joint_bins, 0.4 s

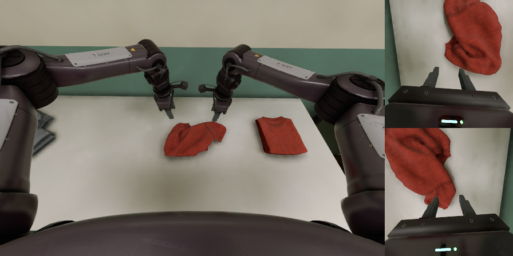R joints 87 25 -93 71 -77 1 47, 585 -105 110, 7 13 -99, 100 -1 7, 51. L joints 98 22 -110 74 -67 14 51, 586 96 126, 6 -14 -99, -100 5 -7, 49. Torso joints 736. Base. Head 0 54. Camera 129 0 636, 58 0 -82, 0 -100 0

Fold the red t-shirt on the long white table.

139 104 93 99 139 156 111 111 116 102 120 94 128 138 122 107 126 128 128 128 128 128
